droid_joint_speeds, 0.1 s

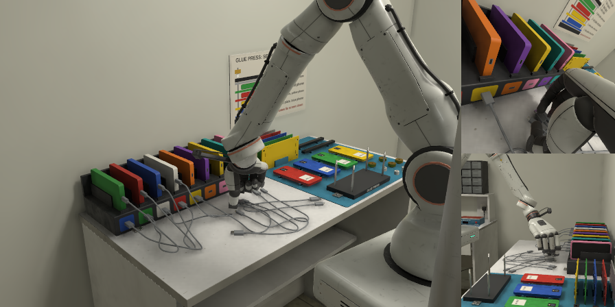R joints -17 27 121 -99 40 131, 637 57 15, 17 0 -99, 72 -68 12, 7, tips 24 47 155, 25 88 157, 9 62 105, -14 57 94, -30 55 85. Torso joints 518. Base. Camera -317 684 572, 79 -51 -34, -55 -84 -2

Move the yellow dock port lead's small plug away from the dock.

[0.00, 0.11, -0.01, -0.13, 0.00, 0.16, 0.95, 0.000, 0.000, 0.000, 0.000, 0.000, 0.000, 0.000, 0.000, 0.000, 0.000, 0.000, 0.000, 0.000, 0.000, 0.000, 0.000, 0.000, 0.000, 0.00]
